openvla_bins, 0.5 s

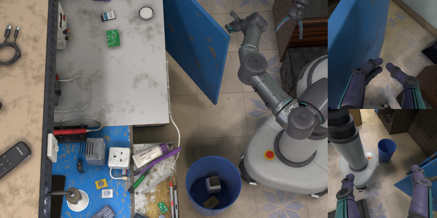R 471 -288 1874, -29 90 32, -95 -30 -4, 83, tips 0 -50 96, 8 49 97, -8 49 97. L 254 -323 1928, -45 -10 89, 67 -70 26, 4, tips 0 11 96, 8 -5 97, -8 -4 97. Camera 2367, -2 -37 -93

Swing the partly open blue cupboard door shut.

128 128 128 128 128 128 255 128 128 128 128 128 128 128 128 128 119 134 126 127 122 112 0 128 123 127 128 130 127 128 129 127
